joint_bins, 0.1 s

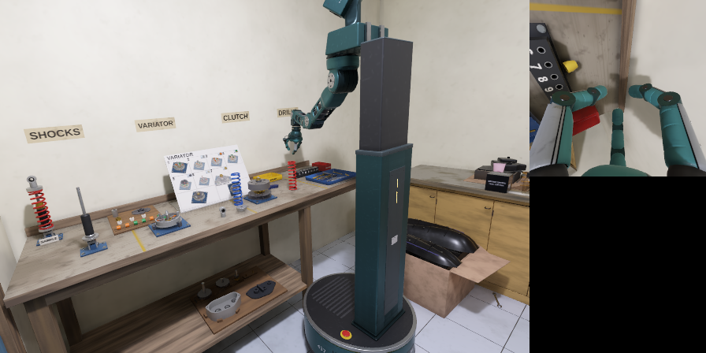R joints 23 53 51 7 -112 10, 658 -225 949, 49 -20 -85, 70 -48 52, 39, tips 0 -27 152, 24 14 153, -24 14 152. Torso joints 694. Base. Camera -662 986 1233, 78 -57 -25, -60 -80 -8

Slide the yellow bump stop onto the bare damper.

132 122 137 152 136 164 67 128 128 128 128 128 128 128 128 128 128 128 128 128
